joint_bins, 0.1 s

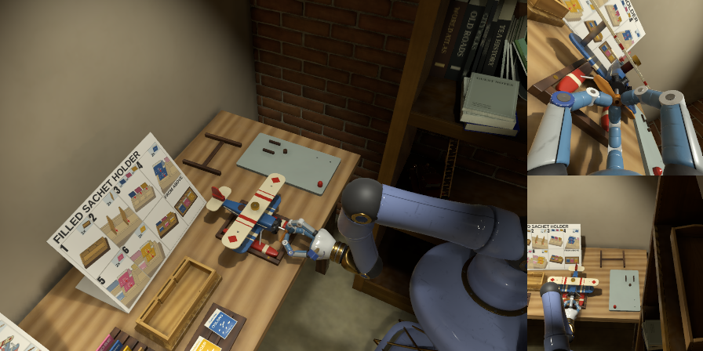R joints -29 75 -8 120 13 -103 78, 577 153 67, 97 24 1, 22 -89 40, 11, tips 0 -13 132, 15 8 132, -9 4 133. Torso joints 573. Base. Camera 121 685 1075, 48 -48 -74, -74 -67 -5

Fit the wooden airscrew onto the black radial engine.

128 128 128 127 128 128 128 0 128 128 128 128 128 128 128 128 128 128 128 128 128
